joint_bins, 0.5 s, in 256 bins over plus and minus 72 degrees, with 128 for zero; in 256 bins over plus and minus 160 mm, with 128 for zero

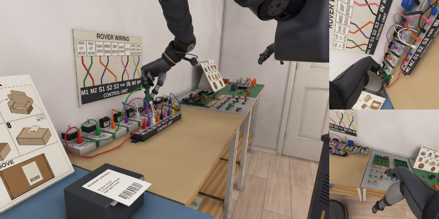R joints 86 82 -90 117 99 -46 14, 466 -274 290, -13 31 -94, 92 39 0, 96, tips 15 -12 123, 21 106 124, 4 106 125, -13 107 122, -28 104 102. L joints 37 104 -76 138 22 -70 79, 297 496 182, -20 38 -90, -91 -41 3, 1, tips 16 -35 124, 16 -57 125, 7 -45 63, -10 -43 56, -22 -42 51. Torso joints 812. Base. Camera -440 760 335, 88 -39 -25, -40 -92 2

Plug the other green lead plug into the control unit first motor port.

128 129 128 129 128 128 128 255 128 128 128 128 128 128 128 128 128 128 128 128 128 128 128 123 74 128 88 113 73 127 0 128 128 128 128 128 128 128 128 128 128 128 128 128 128 128 128 128 128 128
